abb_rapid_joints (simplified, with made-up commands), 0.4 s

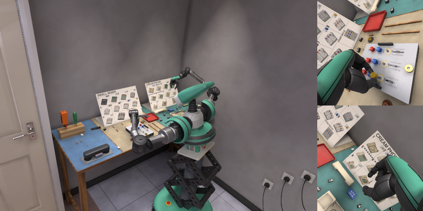R joints 146 78 -97 108 97 -86 21, 472 -331 291, 2 1 -100, 98 18 2, 13, tips 15 28 124, 15 67 126, 7 44 74, -10 40 66, -21 39 59. L joints 88 80 -70 124 99 -61 -13, 450 206 81, 1 0 -100, -57 82 0, 4, tips 15 -34 124, 16 -61 125, 6 -45 63, -10 -42 56, -22 -42 51. Torso joints 191. Base. Camera -560 1319 1065, 52 -72 -45, -78 -62 8
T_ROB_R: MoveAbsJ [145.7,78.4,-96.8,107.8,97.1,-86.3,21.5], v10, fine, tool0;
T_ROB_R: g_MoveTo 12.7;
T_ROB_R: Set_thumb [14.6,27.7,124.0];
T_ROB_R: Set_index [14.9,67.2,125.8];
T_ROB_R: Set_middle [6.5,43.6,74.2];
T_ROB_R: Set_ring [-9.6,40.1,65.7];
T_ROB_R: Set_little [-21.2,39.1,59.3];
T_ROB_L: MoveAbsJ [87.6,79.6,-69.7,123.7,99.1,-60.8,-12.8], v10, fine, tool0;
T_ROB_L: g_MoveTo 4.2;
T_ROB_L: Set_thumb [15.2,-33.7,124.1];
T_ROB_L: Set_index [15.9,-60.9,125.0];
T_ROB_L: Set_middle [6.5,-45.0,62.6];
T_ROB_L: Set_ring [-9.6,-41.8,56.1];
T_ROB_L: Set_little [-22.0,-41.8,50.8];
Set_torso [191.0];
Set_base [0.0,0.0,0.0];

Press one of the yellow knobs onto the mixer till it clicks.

T_ROB_R: Set_thumb [14.9,28.2,124.1];
T_ROB_R: Set_index [14.7,66.9,125.7];
T_ROB_R: Set_middle [6.4,43.1,74.4];
T_ROB_R: Set_ring [-9.6,40.1,65.8];
T_ROB_R: Set_little [-20.9,39.1,59.3];
T_ROB_L: MoveAbsJ [87.1,80.2,-70.0,124.4,98.1,-59.9,-11.5], v10, fine, tool0;
T_ROB_L: g_MoveTo 0.0;
T_ROB_L: Set_thumb [15.9,-41.8,121.8];
T_ROB_L: Set_index [17.3,-53.8,122.7];
T_ROB_L: Set_middle [6.5,-45.2,62.5];
T_ROB_L: Set_ring [-10.6,-42.8,56.1];
T_ROB_L: Set_little [-21.7,-42.0,50.5];
Set_base [0.0,-0.2,0.0];
